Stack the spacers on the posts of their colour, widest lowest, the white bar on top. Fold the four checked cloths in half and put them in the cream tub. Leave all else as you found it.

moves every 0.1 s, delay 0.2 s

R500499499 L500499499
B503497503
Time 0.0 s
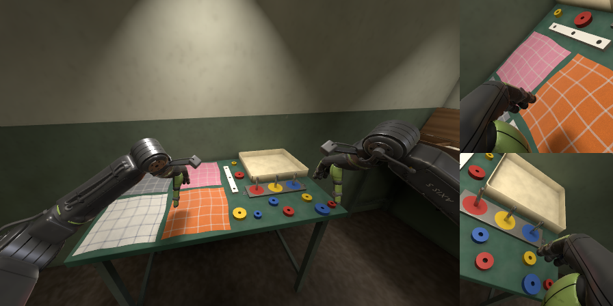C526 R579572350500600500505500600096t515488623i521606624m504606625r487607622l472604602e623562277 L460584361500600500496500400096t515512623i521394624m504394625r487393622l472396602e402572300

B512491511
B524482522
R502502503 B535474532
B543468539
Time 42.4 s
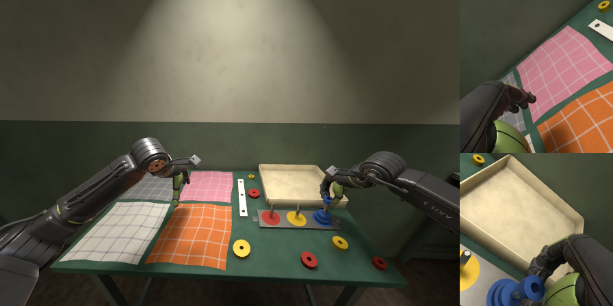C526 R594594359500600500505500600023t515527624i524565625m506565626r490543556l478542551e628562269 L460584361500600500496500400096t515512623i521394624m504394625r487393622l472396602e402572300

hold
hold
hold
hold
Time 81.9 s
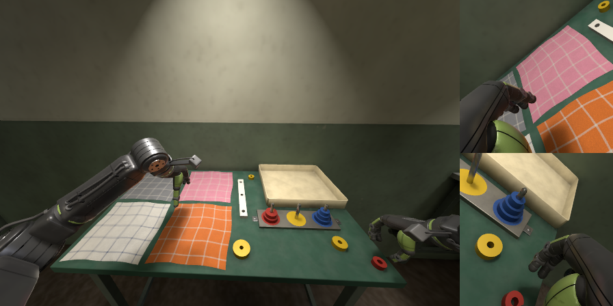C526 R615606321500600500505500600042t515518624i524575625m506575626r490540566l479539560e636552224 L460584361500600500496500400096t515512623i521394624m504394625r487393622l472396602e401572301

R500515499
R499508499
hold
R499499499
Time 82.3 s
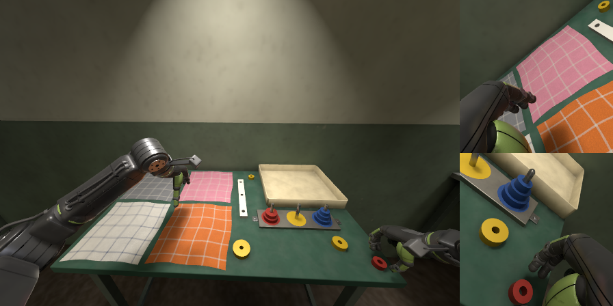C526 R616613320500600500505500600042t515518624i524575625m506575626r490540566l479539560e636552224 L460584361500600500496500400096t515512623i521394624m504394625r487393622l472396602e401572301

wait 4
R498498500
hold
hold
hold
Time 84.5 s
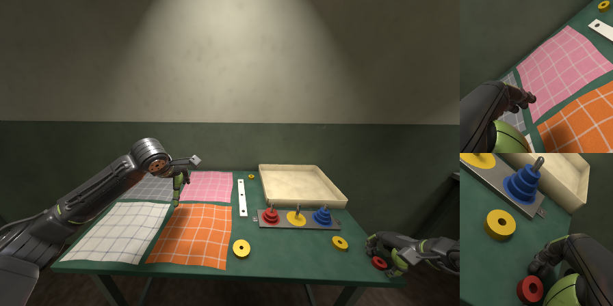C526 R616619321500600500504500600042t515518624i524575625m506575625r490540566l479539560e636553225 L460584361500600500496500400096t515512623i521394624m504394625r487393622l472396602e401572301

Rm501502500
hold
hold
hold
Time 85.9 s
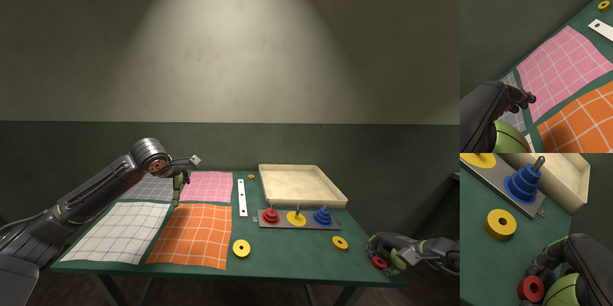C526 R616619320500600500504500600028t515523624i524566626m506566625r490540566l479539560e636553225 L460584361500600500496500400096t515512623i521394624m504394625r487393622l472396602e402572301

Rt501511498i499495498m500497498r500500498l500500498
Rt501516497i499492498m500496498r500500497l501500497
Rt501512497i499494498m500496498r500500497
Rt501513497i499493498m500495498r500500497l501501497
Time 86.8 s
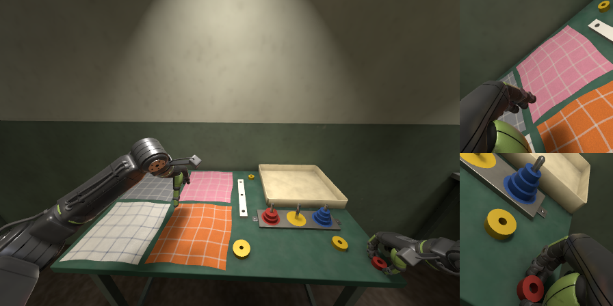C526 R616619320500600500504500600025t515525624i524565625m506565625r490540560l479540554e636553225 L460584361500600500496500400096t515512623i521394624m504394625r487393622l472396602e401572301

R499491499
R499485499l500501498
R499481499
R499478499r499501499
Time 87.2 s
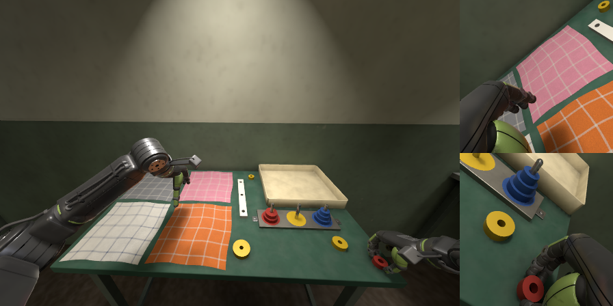C526 R616616320500600500504500600025t515525624i524565625m506565625r490541557l479540552e636552225 L460584361500600500496500400096t515512623i521394624m504394625r487393622l472396602e401572301

R499475500
R496474502
R490475505r500502499l500501499
R482479509
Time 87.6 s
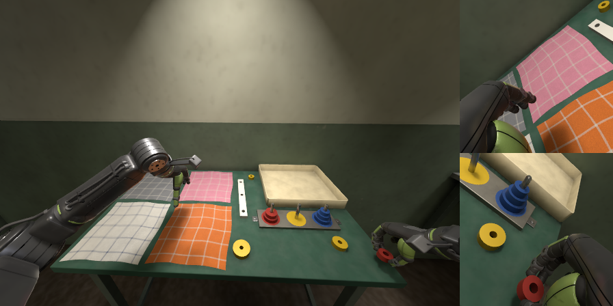C526 R616606321500600500504500600025t515525624i524565625m506565625r490542557l478541551e636552224 L460584361500600500496500400096t515512623i521394624m504394625r487393622l472396602e401572301

R476485513
R471490516
R469492517
R468493517
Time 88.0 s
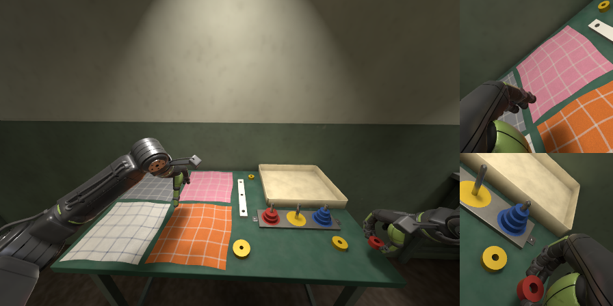C526 R606600326500600500504500600025t515525624i524565625m506565625r490543556l478542551e636555233 L460584361500600500496500400096t515512623i521394624m504394625r487393622l472396602e402572301

R467494517
R467493518
R467492518
R466493518e489506539
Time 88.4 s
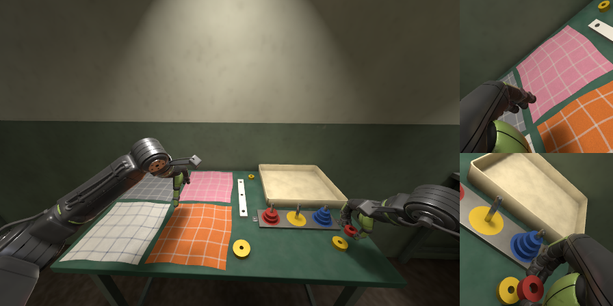C526 R593597334500600500504500600025t515525624i524565625m506565625r490543556l478542551e635560248 L460584361500600500496500400096t515512623i521394624m504394625r487393622l472396602e402572300

R466493518501500500500
R467493518
R467493518
R467493518
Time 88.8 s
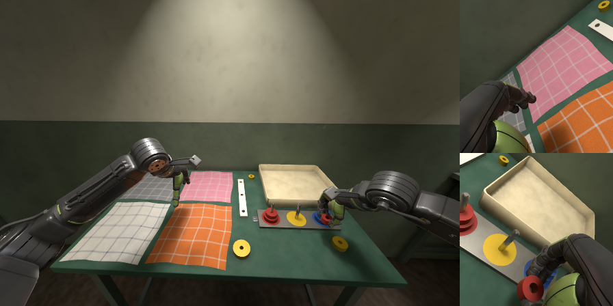C526 R579595343500600500504500600025t515525624i524565625m506565625r490543556l478542551e630563264 L460584361500600500496500400096t515512623i521394624m504394625r487393622l472396602e402572300

R468493517
R469494516
R470495516
R471496515
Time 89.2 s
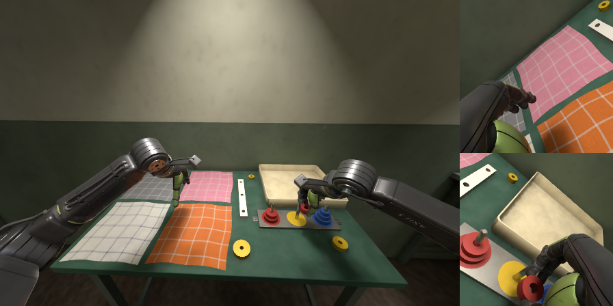C526 R565592351500600500504500600025t515525624i524565625m506565625r490543556l478542551e621564279 L460584361500600500496500400096t515512623i521394624m504394625r487393622l472396602e402572300

R473497514
R474498513
R476499513
R479500511
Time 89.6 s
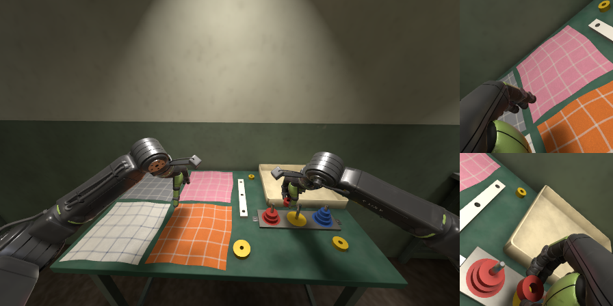C526 R552592358500600500504500600025t515525624i524565625m506565625r490543556l478542551e612564289 L460584361500600500496500400096t515512623i521394624m504394625r487393622l472396602e402572300

R483504509
R488507506
R493510503
R498509500
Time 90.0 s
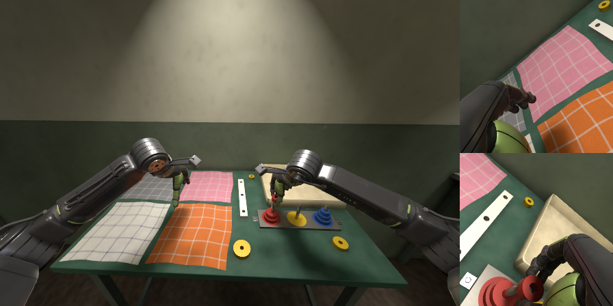C526 R546594362500600500504500600025t515525624i524565625m506565625r490543556l478542551e606565295 L460584361500600500496500400096t515512623i521394624m504394625r487393622l472396602e402572300

R500505499
hold
hold
hold
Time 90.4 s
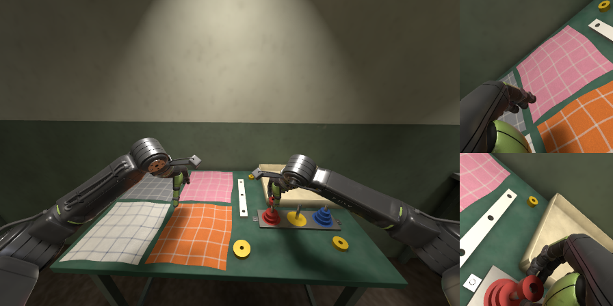C526 R545596362500600500504500600025t515525624i524565625m506565625r490543556l478542551e605566295 L460584361500600500496500400096t515512623i521394624m504394625r487393622l472396602e402572300

hold
hold
R501499499
hold
R501499499
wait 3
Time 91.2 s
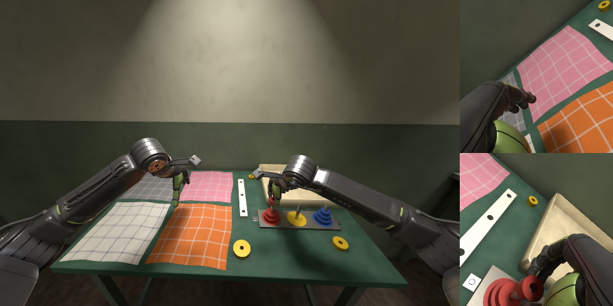C526 R545597362500600500504500600025t515525624i524565625m506565625r490543556l478542551e606566295 L460584361500600500496500400096t515512623i521394624m504394625r487393622l472396602e402572300

R500500499
R500501499
R500503499499501500500
R500504499
R500505499500500500500
R500505499
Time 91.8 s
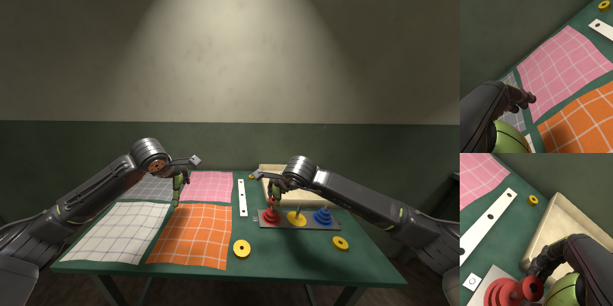C526 R545598362500600499505501600025t515525624i524565625m506565625r490543556l478542551e605567295 L460584361500600500496500400096t515512623i521394624m504394625r487393622l472396602e402572300

R500504498
R501504499
R500505499
R500505499
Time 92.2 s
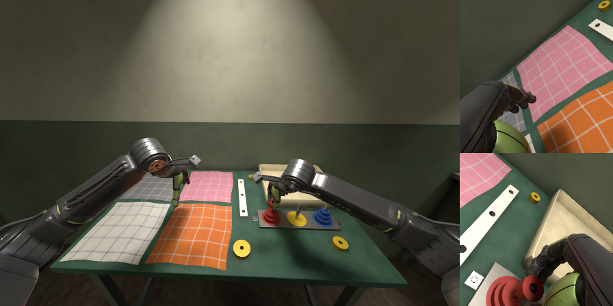C526 R545600362500600500505500600025t515525624i524565625m506565625r490543556l478542551e606568294 L460584361500600500496500400096t515512623i521394624m504394625r487393622l472396602e402572300

R500504499
R500504499
R500505499
R500505499
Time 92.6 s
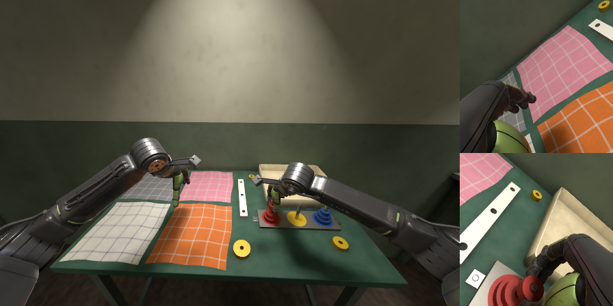C526 R545603362500600500505500600025t515525624i524565625m506565625r490543556l478542551e606569294 L460584361500600500496500400096t515512623i521394624m504394625r487393622l472396602e402572300

R500504499
R501504499
R501505499
R500505499
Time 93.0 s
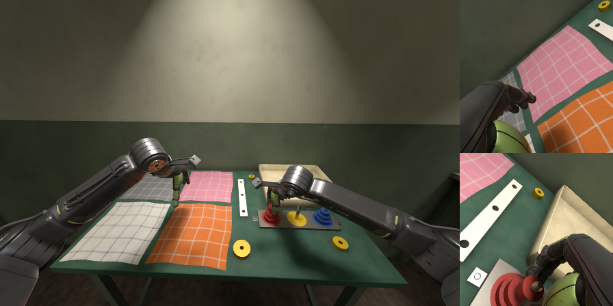C526 R545606362500600500505500600025t515525624i524565625m506565625r490543556l478542551e606570294 L460584361500600500496500400096t515512623i521394624m504394625r487393622l472396602e402572300

R500505499
R500504499
R500503499
R500502499
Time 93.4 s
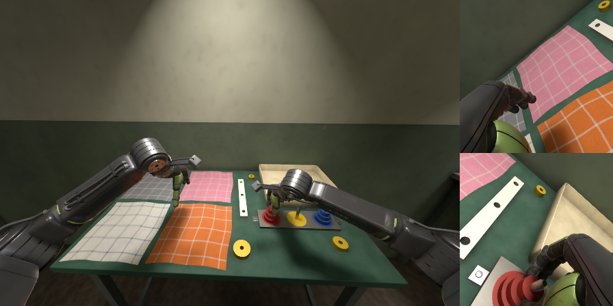C526 R545608362500600500505500600025t515525624i524565625m506565625r490543556l478542551e606571293 L460584361500600500496500400096t515512623i521394624m504394625r487393622l472396602e402572300

R500502499t502514496
Rt502516495
Rt503518495i499492498m499494498
R500499499t503519495i499491498
hold
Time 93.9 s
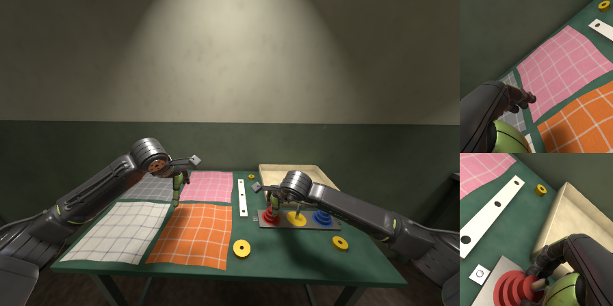C526 R545608363500600500505500600024t515525624i524565625m506565625r490543556l478542551e606572293 L460584361500600500496500400096t515512623i521394624m504394625r487393622l472396602e402572300

hold
hold
hold
hold
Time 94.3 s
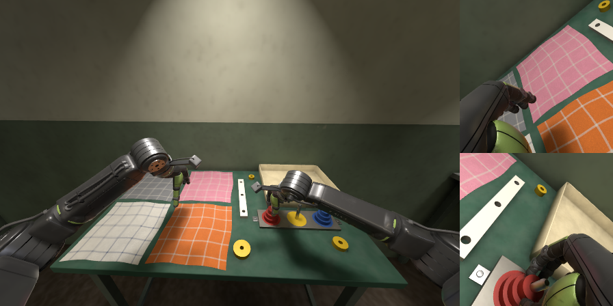C526 R545608363500600500505500600024t516526624i524566626m506565625r490543556l478542551e606571293 L460584361500600500496500400096t515512623i521394624m504394625r487393622l472396602e402572300

Rt501512497i499493498m500495498
Rt500503500i500498500m500499500
Rt500498500i500502500m500502500
Rt500497500i500504500m500504500
Rt500494500i500509500m500508500r500499501l500500501
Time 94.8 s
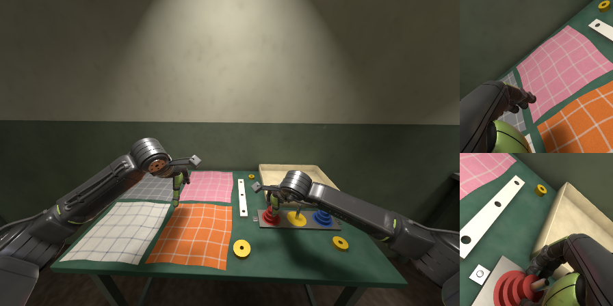C526 R545608363500600500505500600026t516525624i525567626m506566625r490543556l478542551e606571293 L460584361500600500496500400096t515512623i521394624m504394625r487393622l472396602e402572300

Rt500492500i499509500m500509500r500498503l500499504
Rt499495500i499506499m501508500r500497505l501497504
Rm501503500r500498506l500499504
R500497499i500499500l500500502
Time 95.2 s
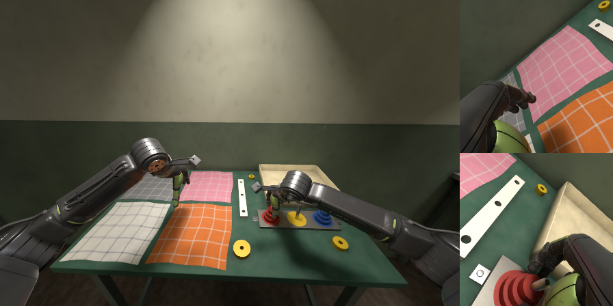C526 R545608362500600500505500600043t516518624i524576626m506575625r490541559l478540554e606572293 L460584361500600500496500400096t515512623i521394624m504394625r487393622l472396602e402572300

R500491499l500500502
R500484499r500500502
R500479499r500500502l501500502
R500477499r500500502
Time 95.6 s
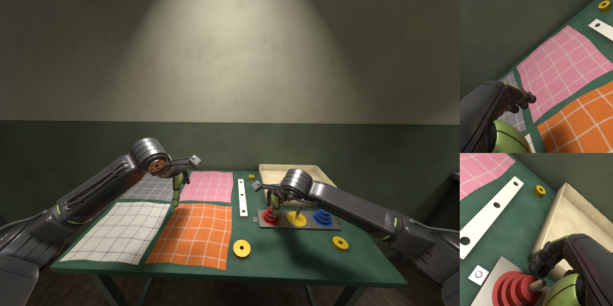C526 R545605362500600500505500600043t515517624i524575625m507576625r490540563l478540556e606570294 L460584361500600500496500400096t515512623i521394624m504394625r487393622l472396602e402572300

R500479499r500500502l500500502
R500484499
R500491499
Rl501500501
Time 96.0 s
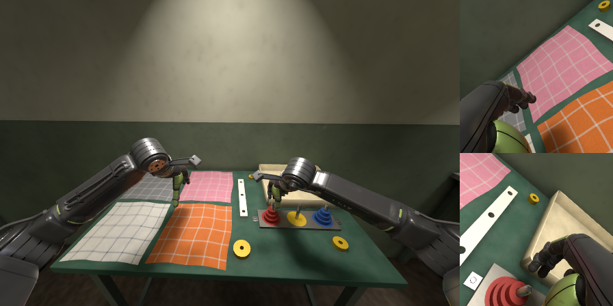C526 R545597362500600500505500600043t515517624i524575626m507576625r490540566l478540559e606566295 L460584361500600500496500400096t515512623i521394624m504394625r487393622l472396602e402572300

hold
hold
R495499494t500492500i500509500m500509500
R488498487t500488500i500512500m500512500l500499500
R482498481
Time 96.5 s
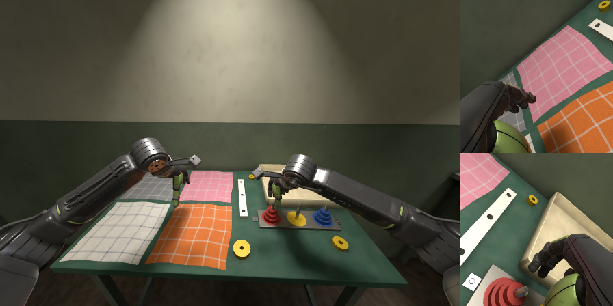C526 R544596362500600500505500600046t515516624i524577626m507577625r490540566l479540559e605566295 L460584361500600500496500400096t515512623i521394624m504394625r487393622l472396602e402572300

R479498478
R476498475i500502500
R474498473
R471497471500499499500
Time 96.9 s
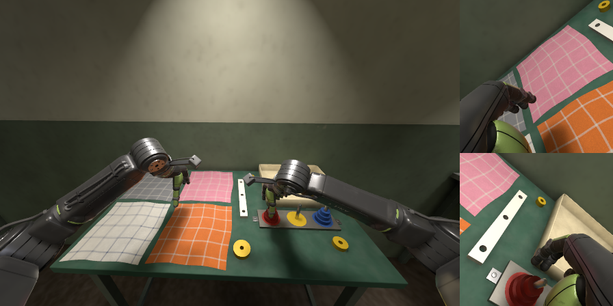C526 R536596353500600500505500600066t515506624i524587626m507587625r490540566l479539559e603566297 L460584361500600500496500400096t515512623i521394624m504394625r487393622l472396602e402572300

R470497469
R470499469
R471503470e478492512
R475511474e481491510
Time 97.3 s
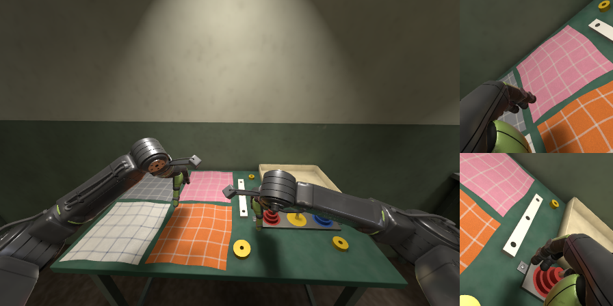C526 R523596340501600500504500600067t515505624i524588626m507588625r490540566l479539559e595566302 L460584361500600500496500400096t515512623i521394624m504394625r487393622l472396602e402572300

R481520479e486494507
R489527487e492503503
R496528494
R500525497
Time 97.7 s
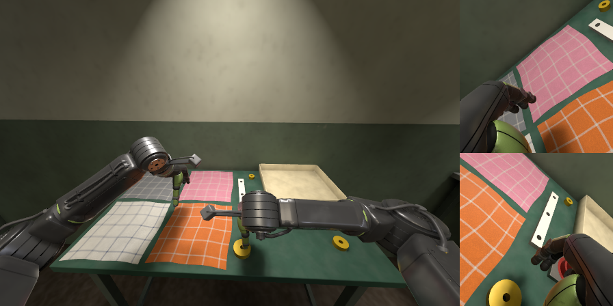C526 R514603332501600500504500600067t515505624i524588626m507588625r490540566l479539559e589563305 L460584361500600500496500400096t515512623i521394624m504394625r487393622l472396602e402572300

R501520499
R501510499
hold
R500499499
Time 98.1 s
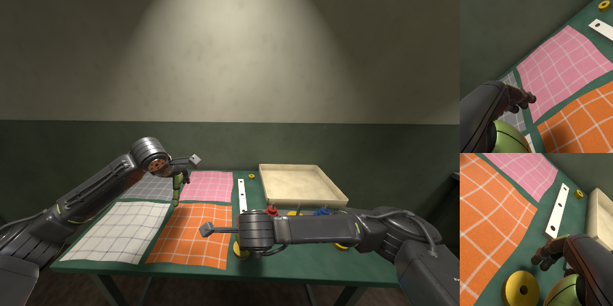C526 R514612331501600500504500600067t515505624i524588626m507588625r490540566l479539559e589568304 L460584361500600500496500400096t515512623i521394624m504394625r487393622l472396602e402572300

hold
hold
R501501500
R501504501500500501500
R501505501
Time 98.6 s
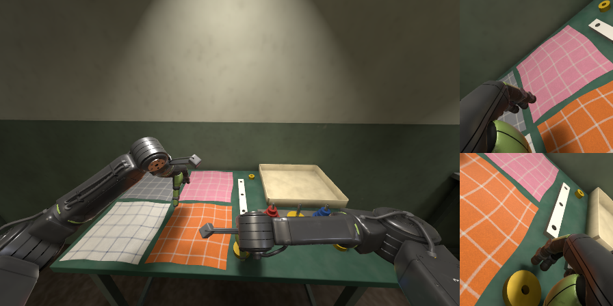C526 R513612332501600500504500600067t515505624i524588626m507588625r490540566l479539559e589568305 L460584361500600500496500400096t515512623i521394624m504394625r487393622l472396602e402572300

R501504501
R501504500
R501505499
R500505499
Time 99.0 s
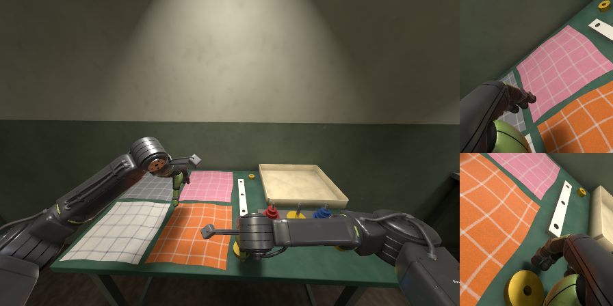C526 R514615332500600500504500600067t515505624i524588626m507588625r490540566l479539559e589569304 L460584361500600500496500400096t515512623i521394624m504394625r487393622l472396602e402572300

R500505499
R500505499
R501505499
R501504499
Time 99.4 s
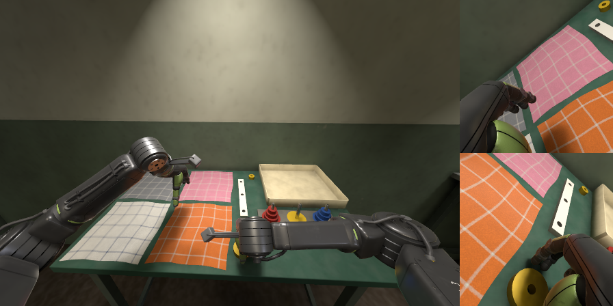C526 R514618332500600500504500600067t515505624i524588626m507588625r490540566l479539559e589571304 L460584361500600500496500400096t515512623i521394624m504394625r487393622l472396602e402572300

R501504499
R500503499
R501499499
Rm500501501
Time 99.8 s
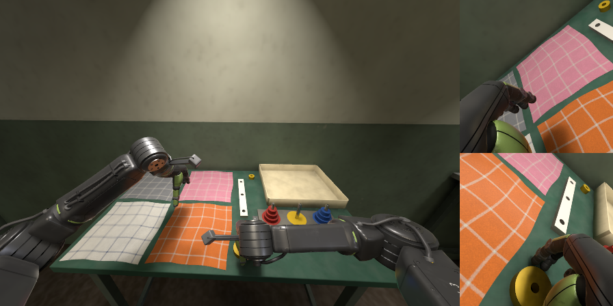C526 R514619332500600500504500600067t515505624i524587626m506587625r490540566l479539559e589571304 L460584361500600500496500400096t515512623i521394624m504394625r487393622l472396602e402572300

hold
R500499499
hold
hold
Rt500505500i500497500m500497500
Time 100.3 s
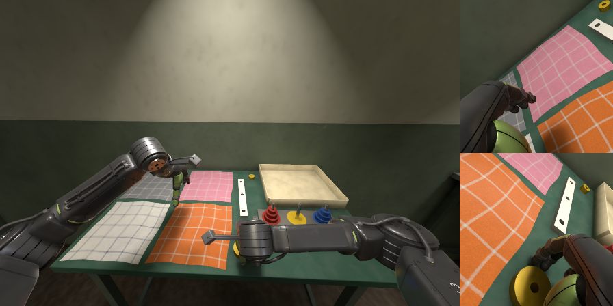C526 R514619332500600500504500600067t515505624i524588626m506588625r490540566l479539559e589571304 L460584361500600500496500400096t515512623i521394624m504394625r487393622l472396602e402572300

Rt500507501i500496500m500495500
Ri500496500
Rt500505500i500496500m500495500
Ri500496500m500495500
Rt500503500i500495500m500495500
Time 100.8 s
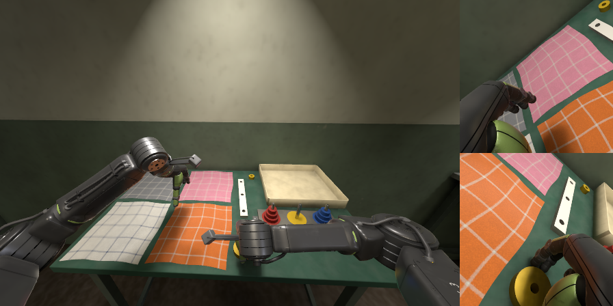C526 R514619332500600500504500600057t515512625i524583626m506584625r490540566l479539559e589571304 L460584361500600500496500400096t515512623i521394624m504394625r487393622l472396602e402572300

Rt500498500i500495500m500495500
Ri500495500m500495500
Ri500501500m500495500
Ri500501500m500495500
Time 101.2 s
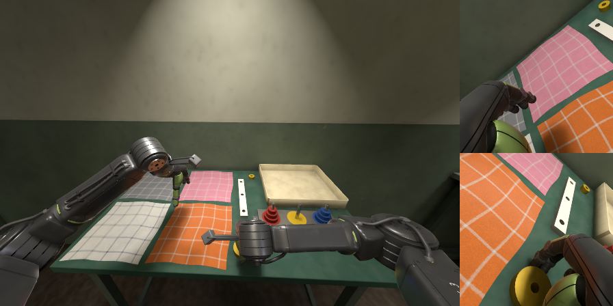C526 R514619332500600500504500600053t515511625i524579626m506580626r490540566l479539559e589571304 L460584361500600500496500400096t515512623i521394624m504394625r487393622l472396602e402572300

Rm500495500
Rt500503500i500498500m500498500
Rt501511499i500494499m500495498r500500498l500501499
Rt501518498i499491499m500492498r500500497l501500497
Rt501521497i499490498m500489497
Rt501521497i499489499m500488498r500500497l501501497
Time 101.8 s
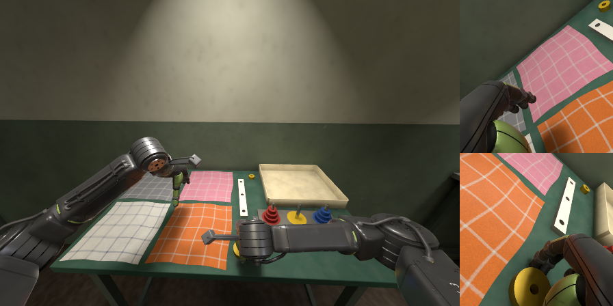C526 R514619332500600500504500600050t515513624i524578625m506578625r490540565l479539559e589571304 L460584361500600500496500400096t515512623i521394624m504394625r487393622l472396602e402572300

Ri499489498m500488497r500500497l501500497
Rl500500498
Rr500500497l500500498
R500498499
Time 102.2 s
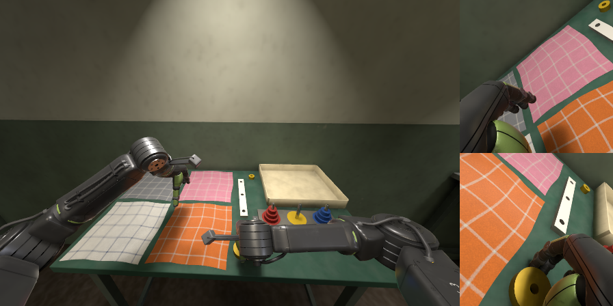C526 R514619332500600500504500600048t515513624i524577625m506577625r490540561l479539555e589571304 L460584361500600500496500400096t515512623i521394624m504394625r487393622l472396602e402572300

R500494499r500501497l500501498
R501488499
R501482499
R501478499t502522497i499490499r500501499l500501499
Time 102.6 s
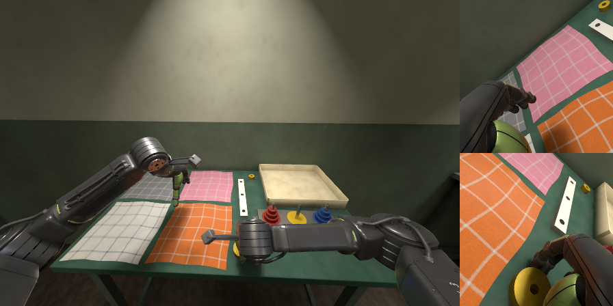C526 R514618332500600500504500600048t515513624i524576625m507576625r490540558l479540553e589570304 L460584361500600500496500400096t515512623i521394624m504394625r487393622l472396602e402572300

R501474500
R503472501
R510474504r499501499l500501499
R517477508500501500500
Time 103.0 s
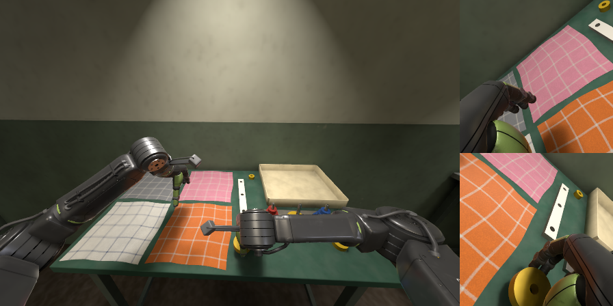C526 R514608332500600500504500600048t515513625i524577625m507577625r490541557l478541552e590564305 L460584361500600500496500400096t515512623i521394624m504394625r487393622l472396602e402572300

R524481512
R530487514r500501499
R533490516
R533491516
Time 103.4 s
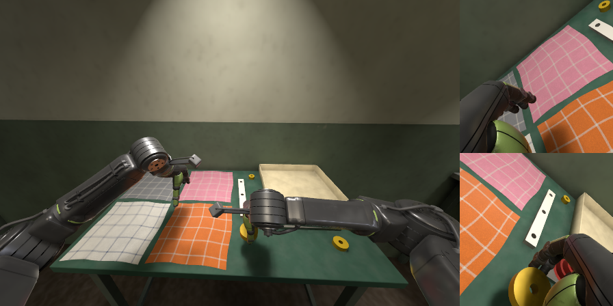C526 R522599336500600500505500600048t515513625i524577626m507577625r490542556l478542551e598560301 L460584361500600500496500400096t515512623i521394624m504394625r487393622l472396602e402572300

R533491516
R534490517
R534490517
R533491516
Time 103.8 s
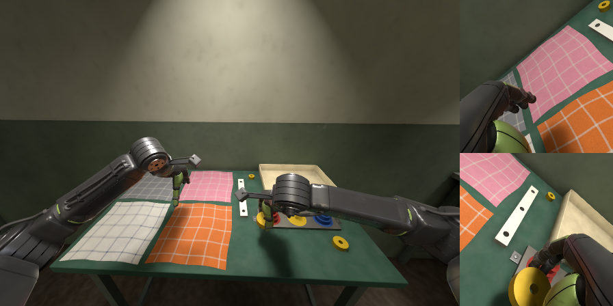C526 R536596344500600500505500600048t515513625i524577626m507577625r490543556l478542551e608558293 L460584361500600500496500400096t515512623i521394624m504394625r487393622l472396602e402572300

R533492516
R532493516
R531494515
R529496514
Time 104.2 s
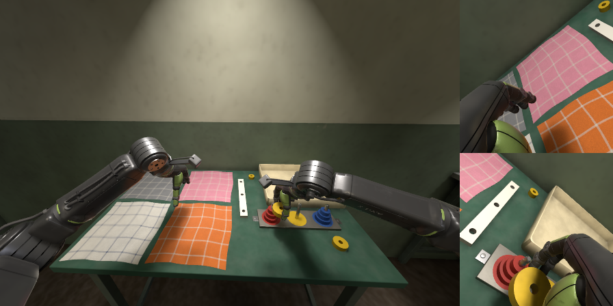C526 R551593351500600500505500600048t515513625i524577626m507577625r490543556l478542551e615557287 L460584361500600500496500400096t515512623i521394624m504394625r487393622l472396602e402572300

R527497514
R525499513
R522501511
R519505508
